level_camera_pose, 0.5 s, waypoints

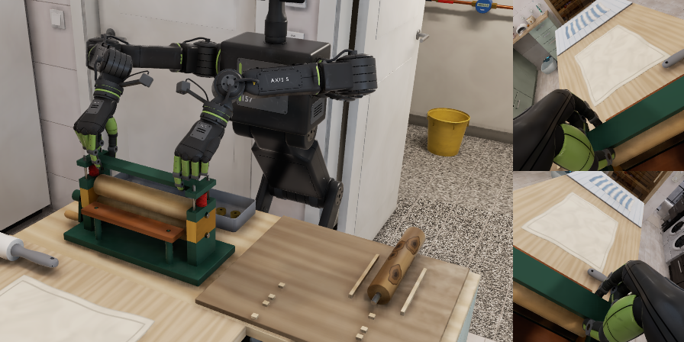R -333 587 1292, 10 99 -6, -47 0 -88, 18, tips 16 24 124, 16 69 126, 6 45 63, -10 43 56, -22 42 51. L -131 586 1185, -10 99 5, 47 1 88, 18, tips 17 -23 124, 16 -68 125, 6 -45 63, -10 -43 56, -22 -42 51. Base. Camera 1648, 1 42 91, 100 -3 0
R417647573510599494453500412018t500500500i500500500m500500500r500500500l500500500 L467647546490599505547501588018t500500500i500500500m500500500r500500500l500500500 B500500500

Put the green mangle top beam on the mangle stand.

R416648573510599494452499412003t504524493i502477492 L467648546490599505546501589003t504476493i502521493m500501501r499500499
